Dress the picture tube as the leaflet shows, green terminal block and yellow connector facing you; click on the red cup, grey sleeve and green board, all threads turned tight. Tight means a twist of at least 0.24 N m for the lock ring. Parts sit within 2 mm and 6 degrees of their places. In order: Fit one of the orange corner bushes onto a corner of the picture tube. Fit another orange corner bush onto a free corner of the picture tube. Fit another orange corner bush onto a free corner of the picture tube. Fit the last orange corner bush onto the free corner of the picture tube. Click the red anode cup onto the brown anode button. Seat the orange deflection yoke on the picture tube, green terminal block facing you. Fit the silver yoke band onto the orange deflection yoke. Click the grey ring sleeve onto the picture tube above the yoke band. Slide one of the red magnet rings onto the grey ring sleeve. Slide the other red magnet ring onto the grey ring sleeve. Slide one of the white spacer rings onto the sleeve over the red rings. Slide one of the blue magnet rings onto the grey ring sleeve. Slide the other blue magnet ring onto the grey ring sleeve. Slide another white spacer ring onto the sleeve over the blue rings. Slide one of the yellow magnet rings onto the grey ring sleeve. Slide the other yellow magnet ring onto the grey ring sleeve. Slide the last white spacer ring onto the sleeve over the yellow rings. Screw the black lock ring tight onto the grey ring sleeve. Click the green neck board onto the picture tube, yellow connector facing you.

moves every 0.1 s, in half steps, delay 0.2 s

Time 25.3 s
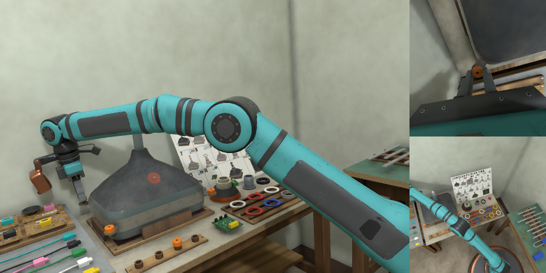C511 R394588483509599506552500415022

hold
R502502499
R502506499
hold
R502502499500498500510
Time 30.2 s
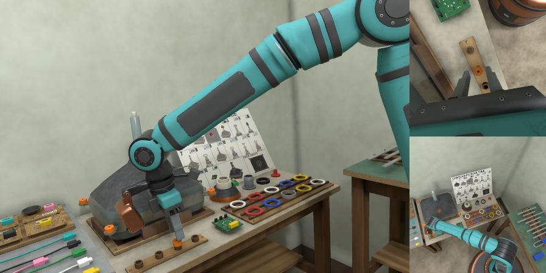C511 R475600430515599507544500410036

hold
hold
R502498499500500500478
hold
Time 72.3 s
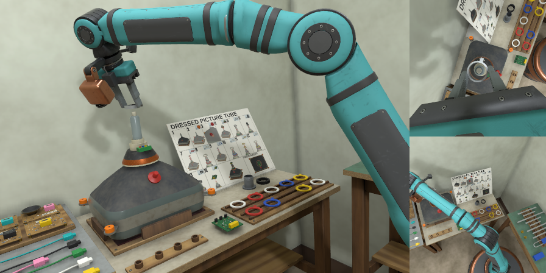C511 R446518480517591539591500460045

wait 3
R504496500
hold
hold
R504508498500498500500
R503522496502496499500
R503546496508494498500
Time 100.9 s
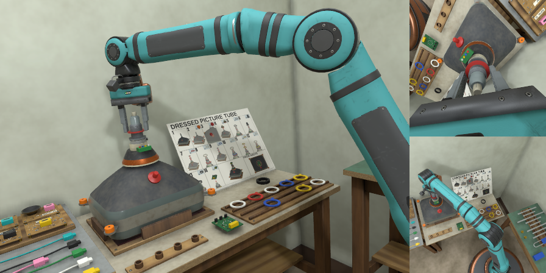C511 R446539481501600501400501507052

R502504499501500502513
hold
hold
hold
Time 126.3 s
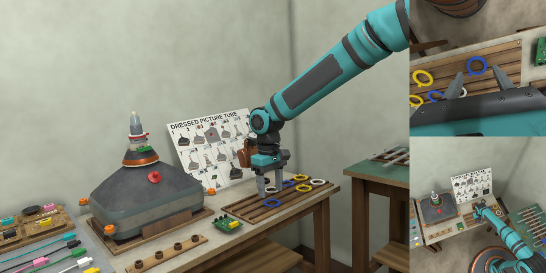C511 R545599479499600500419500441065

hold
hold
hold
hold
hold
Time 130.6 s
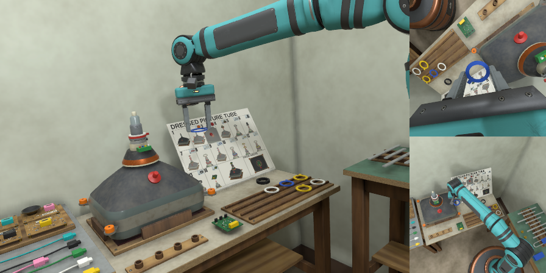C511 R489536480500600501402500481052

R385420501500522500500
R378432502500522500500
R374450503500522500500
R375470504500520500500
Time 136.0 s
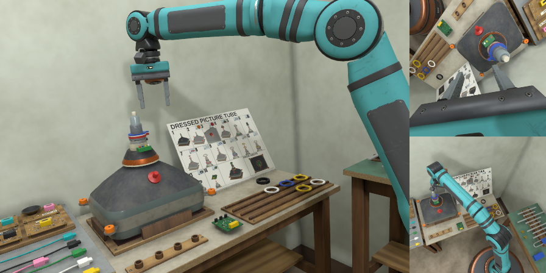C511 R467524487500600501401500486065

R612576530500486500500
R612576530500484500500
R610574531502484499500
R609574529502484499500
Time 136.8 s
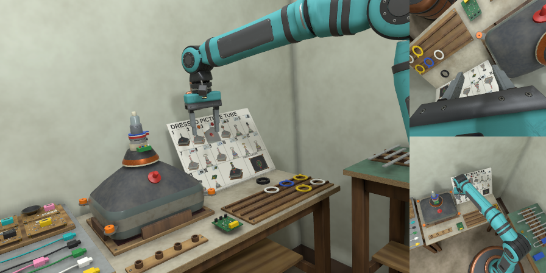C511 R505552498500600501405500468065

R612576530500484500500
R610574531500484500500
R610574531502486499500
R609574529502486499500
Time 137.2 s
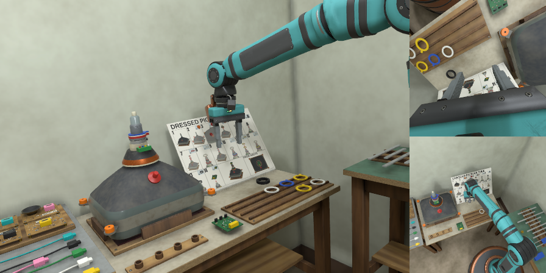C511 R521563503500600500408500461065

R609576529502486499500
R609576529500484500500
R609576529500484500500
R608574530500484500500
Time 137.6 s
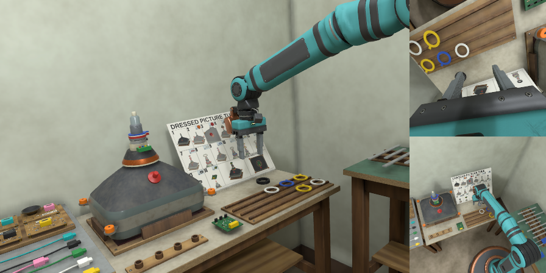C511 R539577509500600500412500453065

R605574529502486499500
R598572526501486497500
R577562520501490497500
R553550514500492500500
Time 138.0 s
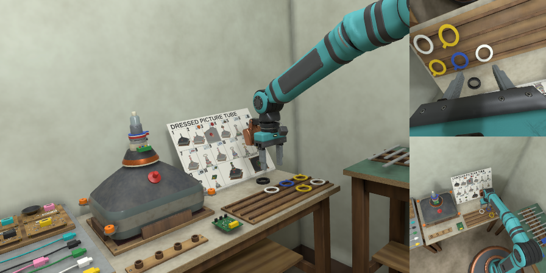C511 R559591515499600500417499444065

R529534507500496500500
R515520503
hold
R502502499
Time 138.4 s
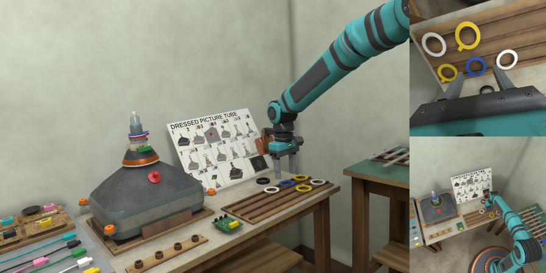C511 R566598517499600500419499442065

hold
hold
hold
R499498498
R498498496
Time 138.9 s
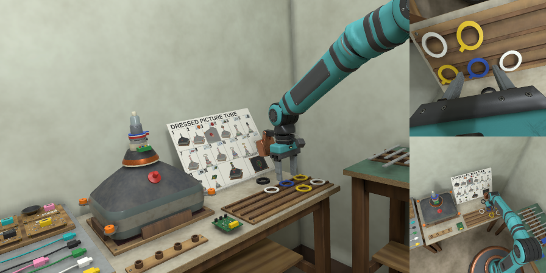C511 R566599517500600500419500442065

hold
R498498496
hold
hold
hold
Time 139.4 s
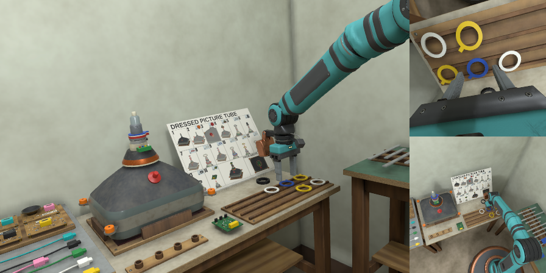C511 R566599516500600500419500442065

R500508500
R500518500
R500528500
R502528499
R501518497
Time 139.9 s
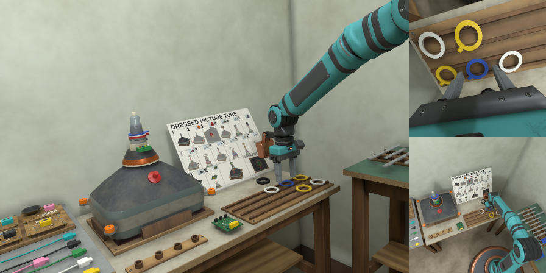C511 R566602517500600500419500442065

hold
R499500498
R500498500502500499479
hold
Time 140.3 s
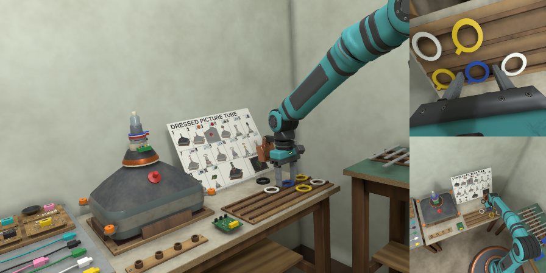C511 R566604516500600500419500442065

hold
hold
R501496497
R499484498
R496468497500502500500
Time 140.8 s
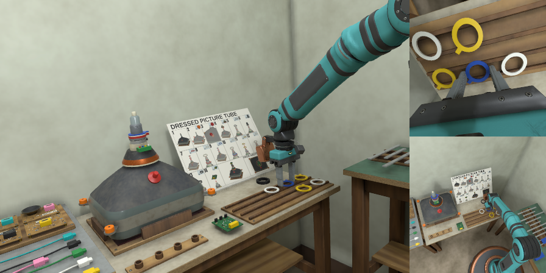C511 R566604517500600500419500442052

R483438493500506500500
R464414488500510500500
R439400481500514500500
R420398475500516500500
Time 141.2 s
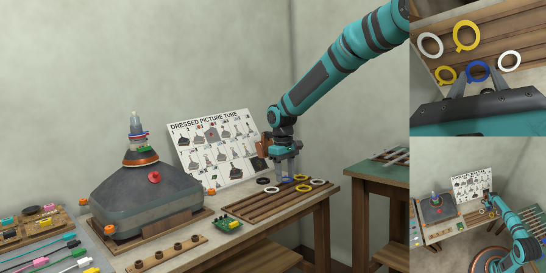C511 R562594516500600500417501445052

R407402471498516501500
R400404470499516503500
R396406468499518503500
R396408468500518500500
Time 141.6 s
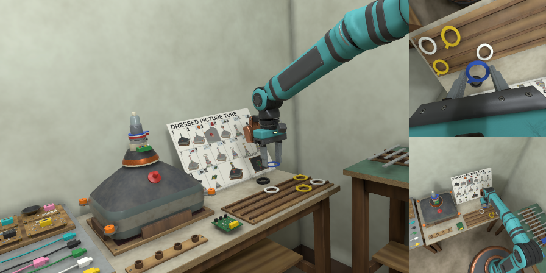C511 R549580512500600500412500452052

R398408467500518500500
R399410469500516500500
R399408469499516503500
R397408470499518503500
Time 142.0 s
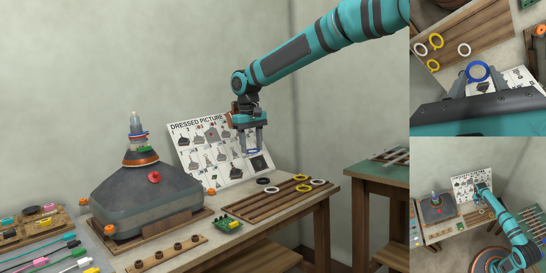C511 R532565506501600500408501461052

R396408468498518501500
R398410467500518500500
R398410467500516500500
R399408469500518500500
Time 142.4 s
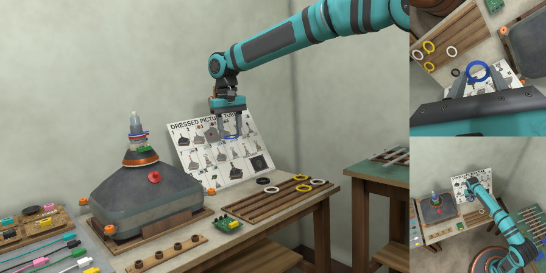C511 R512548500501600500404501472052

R399410469498518501500
R396412468498518501500
R395416466498518501500
R391420466500516500500
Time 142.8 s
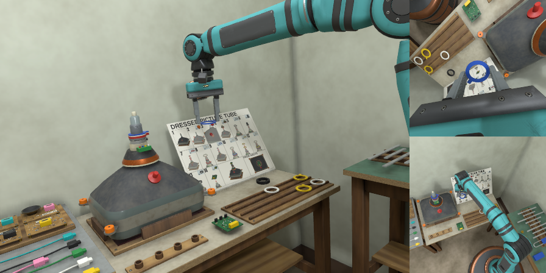C511 R496535496501600500402501481052

R387428464500518500500
R382434464501518502500
R380446463499518503500
R375458463499518503500
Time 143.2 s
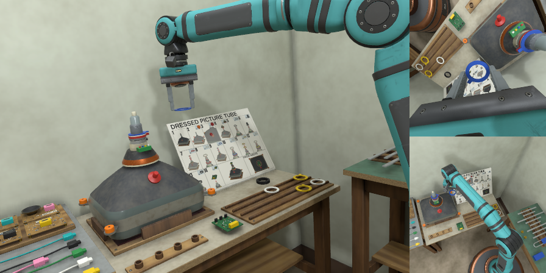C511 R475521489501600501400501493052

R374474461498518501500
R380488463500516500500
R401502469500514500500
R429510477
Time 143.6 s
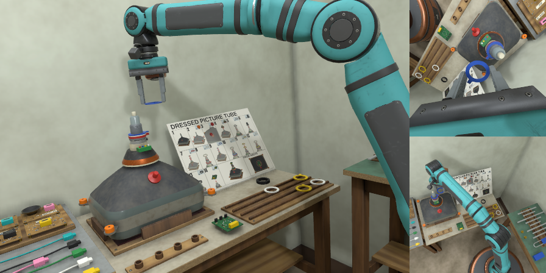C511 R456517483500600500400500502052

R460512485498506501500
R483510493
R496506497
hold
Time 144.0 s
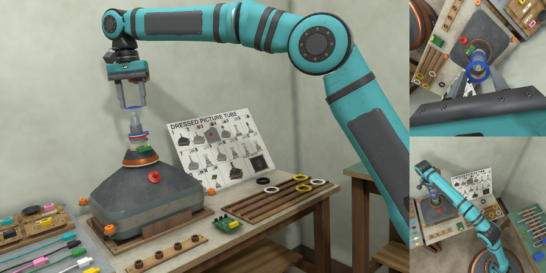C511 R446519480500600500400500506052

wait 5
R504496500
hold
hold
R504506500503502501500
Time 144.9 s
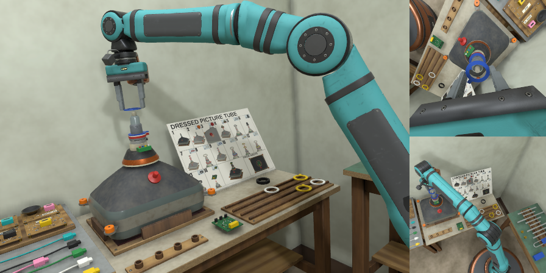C511 R446520480500600500400500506052

R504520500
R504540500504502500500
R504556500503502501500
R503556501
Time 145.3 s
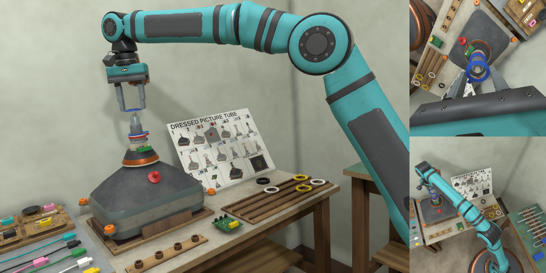C511 R446522481500600501400500507052

R504546498
R502528499
R502516499
hold
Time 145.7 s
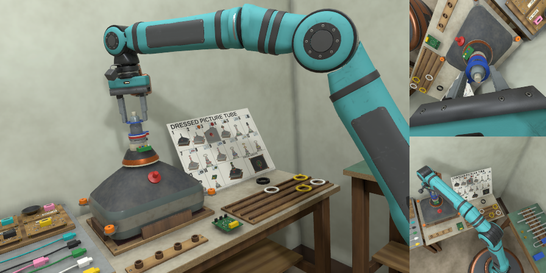C511 R446531481500600502400500508052

hold
hold
hold
R504506498
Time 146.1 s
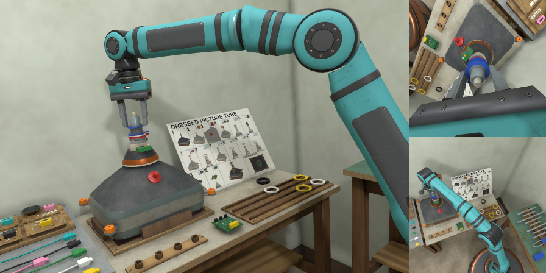C511 R446533481500600502400500508052

R504516498
R504524498
R502526499
R502518499
R503508501500500500513
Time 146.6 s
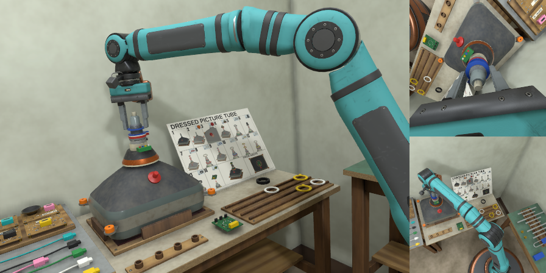C511 R446536481500600502400500508052

hold
hold
hold
R504494498
